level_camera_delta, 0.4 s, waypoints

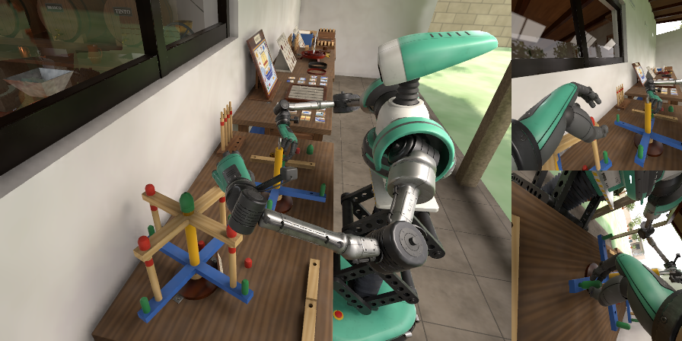R 137 668 1098, -32 87 -37, 60 -11 -79, 10, tips 15 35 124, 24 59 125, 6 60 125, -10 43 56, -22 42 51. L -19 418 612, 17 65 74, 55 56 -62, 46, tips 15 -17 124, 24 -77 126, 6 -78 125, -10 -40 66, -22 -39 59. Base. Camera 774, 1 56 83, 100 -2 0

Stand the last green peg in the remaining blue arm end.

R499520498500500500490t502516494i499492497m500491496r500500500l500500501 L500500500500500500499r500500500l500500500 B500500500
